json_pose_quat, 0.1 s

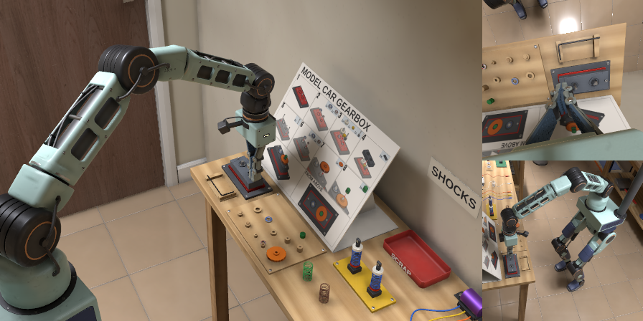R 655 74 52, 0 0 -100, 14 99 0, 0. Base. Camera -190 -873 1104, 50 60 -62, 76 -65 -1
{"arm": {"position": [0.655, 0.074, 0.052], "rotation": [0.000, 0.071, 0.997, 0.002], "gripper": 0.000}, "base": [0.000, 0.000, 0.000]}

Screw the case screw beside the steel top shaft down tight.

{"arm": {"position": [0.654, 0.074, 0.046], "rotation": [0.000, 0.326, 0.945, 0.000]}}
